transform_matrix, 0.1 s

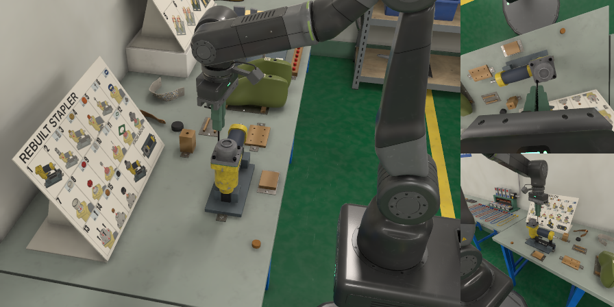R 470 -82 1020, 0 0 -100, 20 98 0, 3. Base. Camera 261 821 1673, 15 -77 -62, -98 -20 1
matrix: -0.979 0.203 0.002 0.470 0.203 0.979 0.002 -0.082 -0.002 0.002 -1.000 1.020; gripper: 0.003
base: 0.000 0.000 0.000

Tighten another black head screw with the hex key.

matrix: -0.979 0.205 0.002 0.469 0.205 0.979 0.002 -0.082 -0.002 0.002 -1.000 1.018; gripper: 0.000
